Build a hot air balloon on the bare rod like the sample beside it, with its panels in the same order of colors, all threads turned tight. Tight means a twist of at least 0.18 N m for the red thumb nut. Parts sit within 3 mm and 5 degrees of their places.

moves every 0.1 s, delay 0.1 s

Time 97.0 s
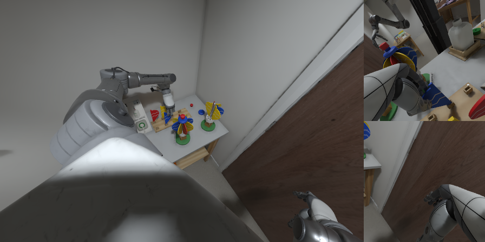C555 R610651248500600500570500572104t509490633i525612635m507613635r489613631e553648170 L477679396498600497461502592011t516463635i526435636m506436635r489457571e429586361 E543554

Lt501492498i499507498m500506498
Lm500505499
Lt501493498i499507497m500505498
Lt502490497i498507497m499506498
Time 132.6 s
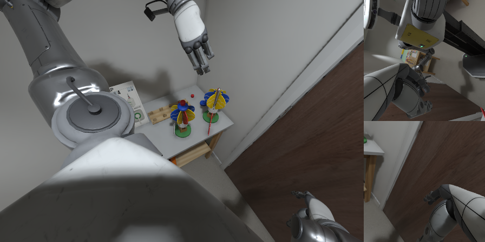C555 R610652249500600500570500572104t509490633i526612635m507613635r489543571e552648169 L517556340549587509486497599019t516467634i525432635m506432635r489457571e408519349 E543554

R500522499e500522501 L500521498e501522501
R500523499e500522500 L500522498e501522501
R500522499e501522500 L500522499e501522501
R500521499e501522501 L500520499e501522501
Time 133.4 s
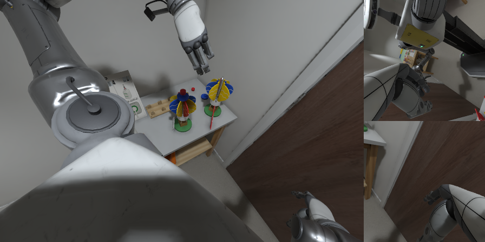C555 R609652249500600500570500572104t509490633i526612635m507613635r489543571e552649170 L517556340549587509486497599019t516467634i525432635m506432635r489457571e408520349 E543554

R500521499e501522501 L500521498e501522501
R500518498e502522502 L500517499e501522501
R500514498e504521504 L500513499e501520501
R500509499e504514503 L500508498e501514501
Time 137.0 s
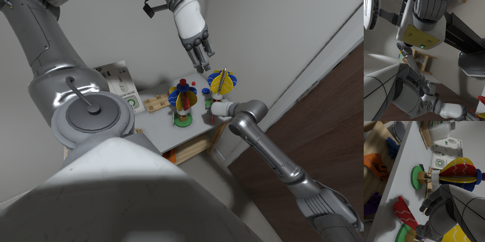C555 R548630358518570569402505520030t515527634i525574635m507573635r489543571e603613246 L517555340549587510486497599019t516467634i525432635m506432635r489457571e408519349 E543554

hold
hold
R500499499500499500500
R501502501t501503500i500497500m500497500
R501508504t501505500i500495500m500496500
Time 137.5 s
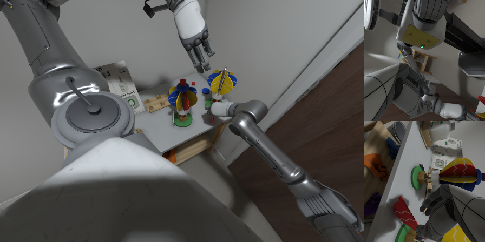C555 R548631358517570569402505519030t515527634i525574635m507573635r489543571e603614246 L517555340549587509486497599019t516467634i525432635m506432635r489457571e408519349 E543554

R502513507i500495500m500495500
R502516508499500500500i500499500m500499500
R502516508t501508498i500497499m500497499r500500498
R502514507t500501500i500499500m500499500r500500501
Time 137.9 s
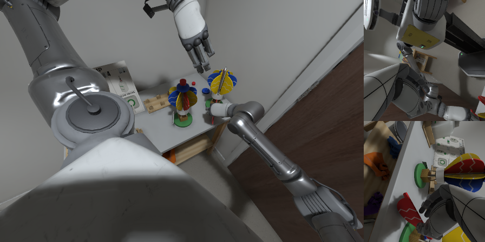C555 R549636361517570569402505519021t516532634i525569635m507569635r489543571e602614247 L517555340549587509486497599019t516467634i525432635m506432635r489457571e408519349 E543554

R501510505t500503499i500497499m500498499r500500499
R500504502t499497501i500500501m500500501r500500501
hold
Rm500501501
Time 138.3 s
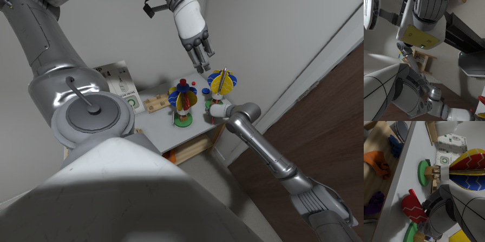C555 R549640364517571569402505519018t516534634i525568636m507568635r489543571e601614248 L517555340549587509486497599019t516467634i525432635m506432635r489457571e408519349 E543554

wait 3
R501498498
hold
hold
R500499498
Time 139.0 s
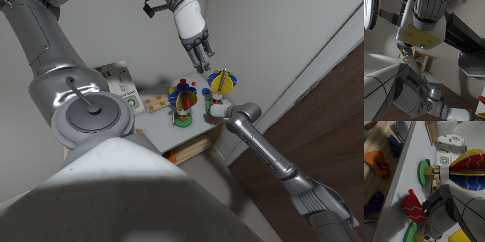C555 R550640363517571569402505519019t516533634i525568636m507568636r489543571e601614248 L517555340549587509486497599019t516467634i525432635m506432635r489457571e408519349 E543554

hold
Rt501505501i500497500m500496501
Rt501506500i500495499m500494499
Rt501508500i500494499m500494498
Rt502510498i499494498m500493497
Ri499495499m500494498
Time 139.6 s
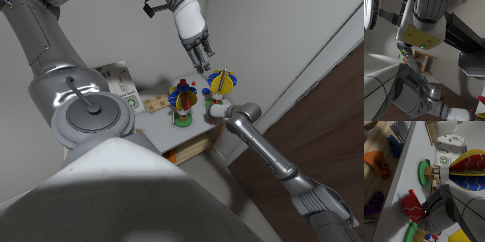C555 R550640363517571569402505519006t517540634i525563635m507562634r489543571e601614248 L517555340549587509486497599019t516467634i525432635m506432635r489457571e408519349 E543554

Rt501505499i499495499m500495498
Rt501507498m499494498
Rt502511497i499494498m499494497
Rt503513496i499493497m499494497
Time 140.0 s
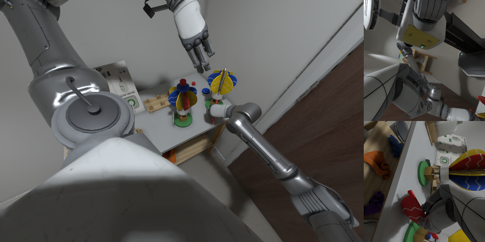C555 R550640363517571569402505519000t517543634i525560635m506558633r489543571e601614248 L517555340549587509486497599019t516467634i525432635m506432635r489457571e408519349 E543554

Rt503515495m500493496
Rt503516494i499493497
hold
hold
R499493495
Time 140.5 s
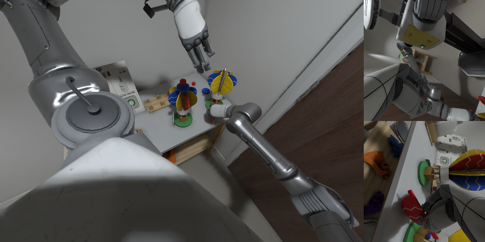C555 R550640363517571569402505519000t517544634i525560634m506558633r489543571e601614248 L517555340549587509486497599019t516467634i525432635m506432635r489457571e408519349 E543554

R498487491
R498482488
R497480487
R497479487498502501500
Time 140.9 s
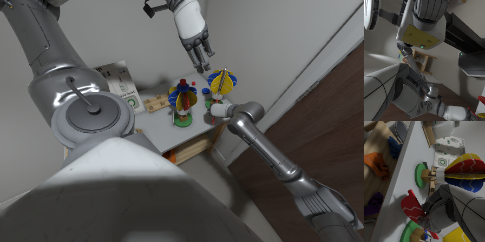C555 R549635360517571569402505519000t517544634i525560635m506558633r489543571e602614247 L517555340549587509486497599019t516467634i525432635m506432635r489457571e408519349 E543554

R496477487494504502500
R495472486486509505500e504481516
R494468486479514507500e506469525
R493466489474518510500e507457532
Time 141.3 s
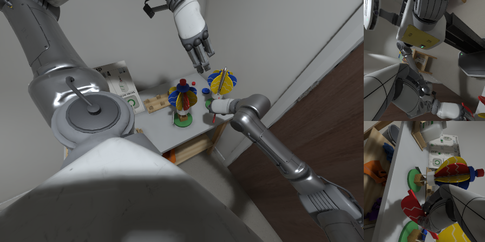C555 R547625354519580557404503527000t517544634i525560635m506558633r489543571e604610249 L517555340549587509486497599019t516467634i525432635m506432635r489457571e408519349 E543554

R492466493472520513500e506452533
R493468496472521516500e506450529
R494470497473521518500e501461523
R496471497474521520500e498475515
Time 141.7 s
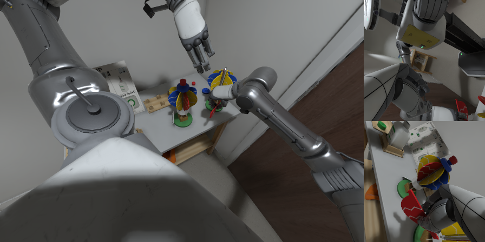C555 R544615351514596523413501549000t517544634i525560635m506558633r489543571e607592261 L517555340549587509486497599019t516467634i525432635m506432635r489457571e408519349 E543554

R495472496476521522500e501479510
R497473496478521523500e504486503
R497474496480521525500e504498498
R497474494482521527500e502511493
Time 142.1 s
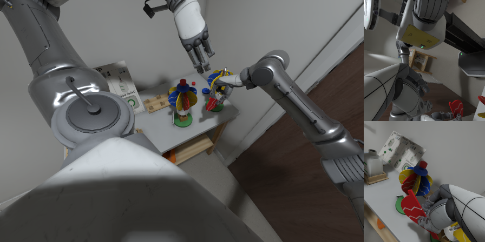C555 R541604348486598489431498573000t517544634i525560635m506558633r489543571e608583265 L517555340549587509486497599019t516467634i525432635m506432635r489457571e408519349 E543554

R497474493484521528500
R496472491487520528500
R495472490489519526500 L500499498
R495474490492515521500
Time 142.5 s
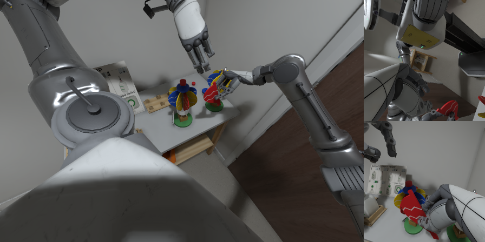C555 R538593346445581478457495590000t517544634i525560635m506558633r489543571e610589260 L517555340549587509486497599019t516467634i525432635m506432635r489457571e408519349 E543554

R496479491495511516500
R498488494
R499496496499502503500
R499499498500500501500
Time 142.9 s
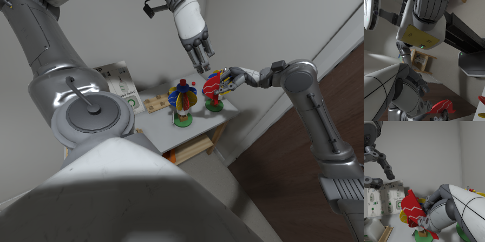C555 R536584343425564483474494596000t517544634i525560635m506558633r489543571e610596255 L517555340549587509486497599019t516467634i525432635m506432635r489457571e408519349 E543554

hold
R500499499 L501500498
L505508499500501499500
L510517501
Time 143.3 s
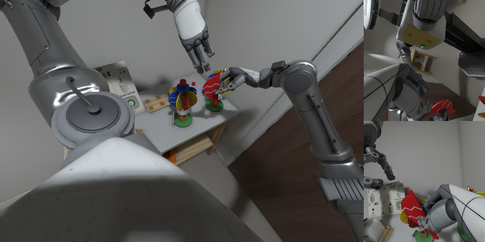C555 R535584343424563483474494596000t517544634i525560635m506558633r489543571e610597255 L517555340549587509486497599019t516467634i525432635m506432635r489457571e408519349 E543554

L513522502499501499500
L513521501
L512519500
L511518500
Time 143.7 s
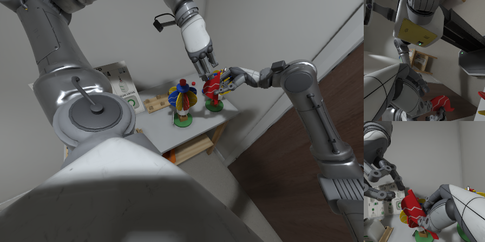C555 R535584343425563483474494596000t517544634i525560635m506558633r489543571e610596255 L522564341550586508488498599019t516467634i525432635m506432635r489457571e412522352 E543554

L510516500
R500499498 L508514500
L505508499
hold
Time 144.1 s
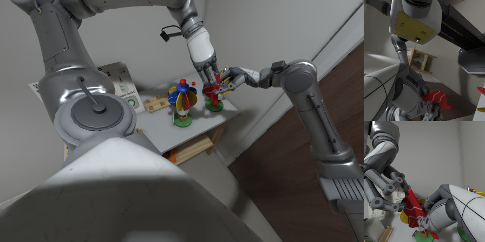C555 R535584343425563483474494596000t517544634i525560635m506558633r489543571e610596255 L526571341550586508488498599019t516467634i525432635m506432635r489457571e415524356 E543554

L500499498
hold
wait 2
L501499499
L501499500
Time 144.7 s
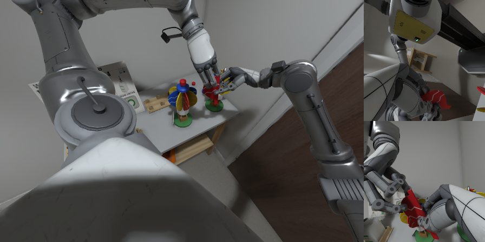C555 R535584343425563483474494596000t517544634i525560635m506558633r489543571e610597255 L526571341550586508488498599019t516467634i525432635m506432635r489457571e416525356 E543554

hold
hold
hold
Lt501493500i500504500m500505499
hold
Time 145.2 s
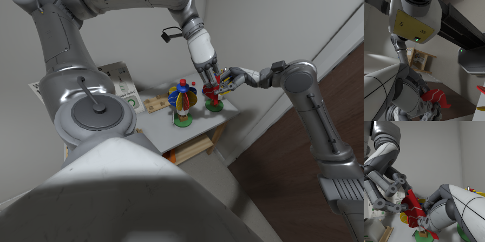C555 R535584343425563483474494596000t517544634i525560635m506558633r489543571e610597255 L527571342550586508488498599019t516467634i525432635m506432635r489457571e416525356 E543554

Lt501493500m500505499
Lt502491498i500504499m500505499
Lt501493499i500505499m500505499
Lm500505499
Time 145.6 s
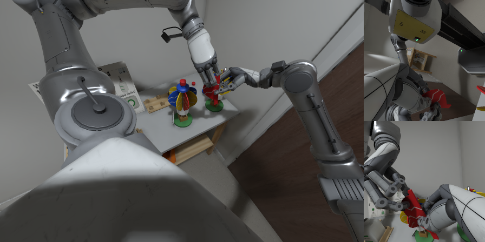C555 R535584343425563483474494596000t517544634i525560635m506558633r489543571e610597255 L527571342550586508488498599005t517458634i525436635m506438634r489457571e416525356 E543554

Lt501495499i499504499m500505498
Lt501492498m499506498
Lt502489497i498504500
Lt503487495m499506497
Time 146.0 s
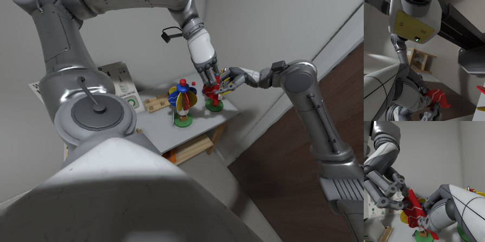C555 R535584343425563483474494596000t517544634i525560635m506558633r489543571e610597255 L527571342550586508488498599000t517456634i525439635m506441634r489457571e416525356 E543554

Lt503487495i499505499m500507496
Li499507497
Rt500502500i499496499m500497499
Rt500501500i500499500m500499500
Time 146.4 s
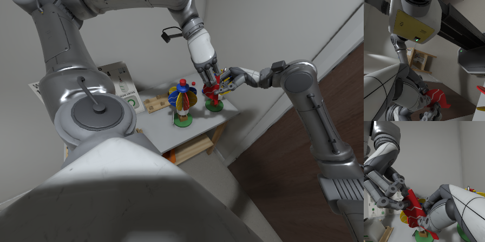C555 R535584343425563483474494596000t517544634i525560635m506558633r489543571e610597255 L527571342550586508488498599000t518455634i524439635m506441633r489457571e416525356 E543554

Rt500500499i500501500m500501500
Rt500501500
Rt500500499m500501499
Rt500499500i500501500m500501500
Rt500497500i500503500m500503500
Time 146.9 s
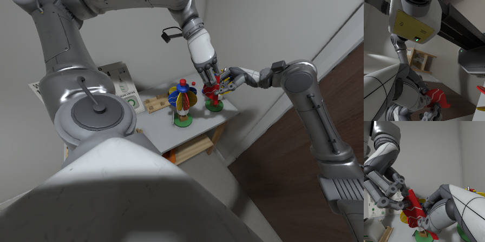C555 R535584343425563483474494596003t517542634i525561635m507560633r489543571e610596255 L527571342550586508488498599000t518455634i524439635m506441633r489457571e416525356 E543554

Rt499491500i500508500m500507501
Rt498488500i500511500m500511501
Rt498487500i500513501m500513502
Ri500508501
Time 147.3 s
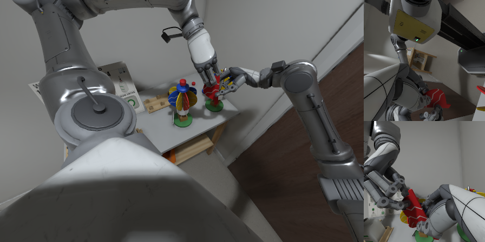C555 R535584343425563483474494596017t516534634i525568635m507567634r489543571e610597255 L527571342550586508488498599000t518455634i524439635m506441633r489457571e416525356 E543554

hold
Ri501500500
hold
R501498499
R508492500
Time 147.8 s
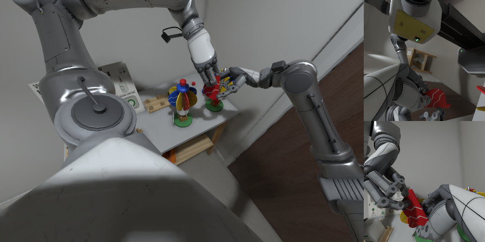C555 R535584343425563483474494596034t514526634i526576636m507576636r489543571e610597255 L527571342550586508488498599000t518455634i524439635m506441633r489457571e416525356 E543554

R515486502
R522481504 L500499498
R525478504
R529476504502503498500
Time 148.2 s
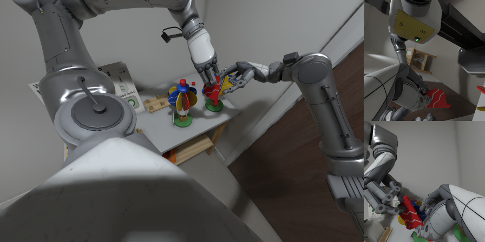C555 R541579344425563483474494596034t514526634i526576636m507576636r489543571e612593255 L527571342550586508488498599000t518455634i524439635m506441633r489457571e416525356 E543554

R531478502504507496500
R530487498505510494500
R528501494506513493500
R527520487508519489500
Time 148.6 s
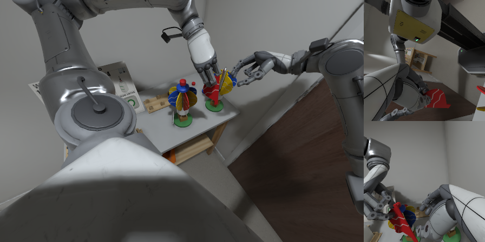C555 R554572346428569494483490598034t514526634i526576636m507576636r489543571e618587253 L527571342550586508488498599000t518455634i524439635m506441633r489457571e416525356 E543554

R527535481510524485500
R526542477511528481500e502544457
R524544476511531479500
R522545478510533477500
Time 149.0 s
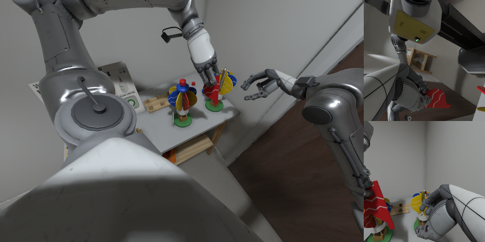C555 R566586340449581527515477596034t514526634i526576636m507576636r489543571e622598237 L527571342550586508488498599000t518455634i524439635m506441633r489457571e415525357 E543554

R521544479508533476500
R522546480505533475500
R524548481503533475500
R527550481501532476500
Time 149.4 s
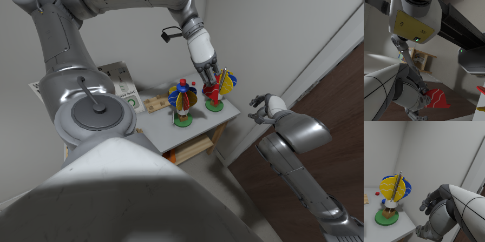C555 R578605333496587549545458579034t514526634i526576636m507576636r489543571e613617227 L527571342550586508488498599000t518455634i524439635m506441633r489457571e416525357 E543554

R528549481499529478500e480521490
R524541485498521483500
R519528489498513489500
R511515494498507495500
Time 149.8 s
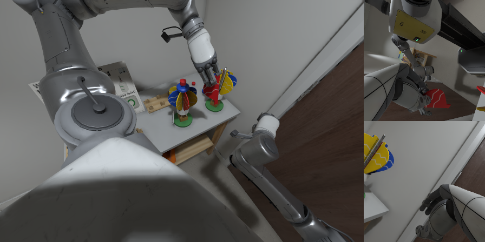C555 R590622326535583543557444561034t514526634i526576636m507576636r489543571e605626222 L527571342550586508488498599000t518455634i524439635m506441633r489457571e416525357 E543554

R504505497499503498500
hold
hold
L507503506500494501500
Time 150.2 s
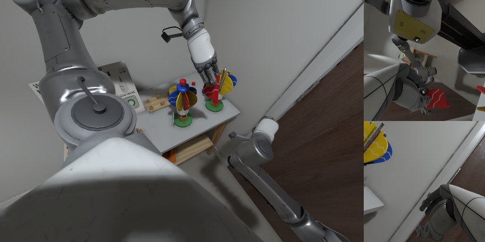C555 R592625325539582541557443559034t514526634i526576636m507576636r489543571e604628221 L527571342550586508488498599000t518455634i524439635m506441633r489457571e416525357 E543554

L516507514500487502500
L524511520499478504500e513502509
L529511522499470505500
L531509521499466505500
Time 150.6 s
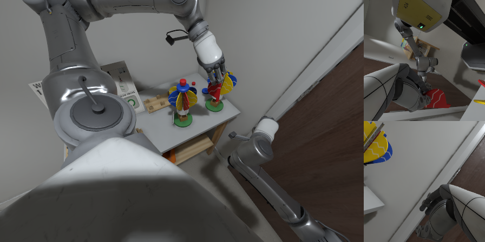C555 R592625325539583540557444559034t514526634i526576636m507576636r489543571e604628221 L533575349543589517466498594000t518455634i524439635m506441633r489457571e419526359 E543554

L531507520498464505500
L530507518497466504500
L528507518497468503500
L523511521497470502500
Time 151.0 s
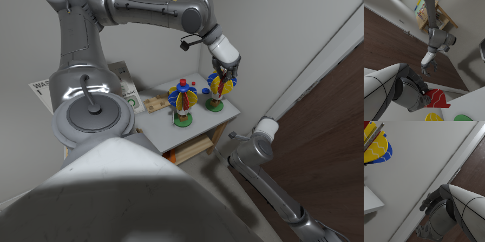C555 R592625325539583540557443559034t514526634i526576636m507576636r489543571e603628221 L545579358524592530427497568000t518455634i524439635m506441633r489457571e428527364 E543554

L518514525498473501500
L512517527498480500500
L508518526499487500500
L506516523500493500500
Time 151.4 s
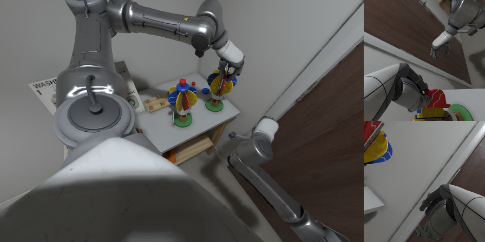C555 R592625325539583540557444559034t514526634i526576636m507576636r489543571e603628221 L551584367512594532410497543000t518455634i524439635m506441633r489457571e435531368 E543554

L505513518
L503506509
L501501503
hold
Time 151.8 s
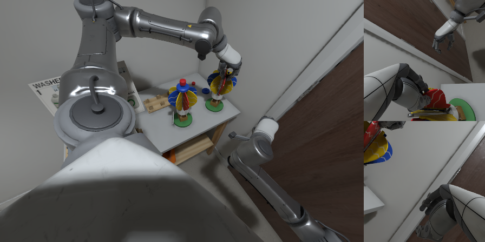C555 R592625325539583540557444559034t514526634i526576636m507576636r489543571e603628221 L553590375510594532407497537000t518455634i524439635m506441633r489457571e438535369 E543554

hold
L500500502
L500501506
L500501507
